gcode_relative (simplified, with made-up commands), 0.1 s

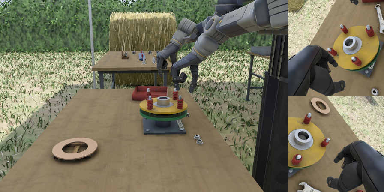R 368 -136 201, 0 0 -100, 92 39 0, 23, tips 15 21 124, 15 73 126, 6 44 74, -10 40 66, -22 40 59. L 331 117 198, 0 0 -100, -81 59 0, 22, tips 15 -21 125, 15 -73 125, 7 -43 74, -10 -40 66, -21 -40 59. Base. Camera 505 991 424, -3 -96 -28, -100 3 -1

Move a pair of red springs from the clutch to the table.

T1 G91 G1 X17.1 Y16.3 Z-2.6 A-0.1 B-0.1 C1.2 S23.0
T2 G91 G1 X0.9 Y-16.1 Z-8.4 A0.1 B0.1 C-5.5 S22.0
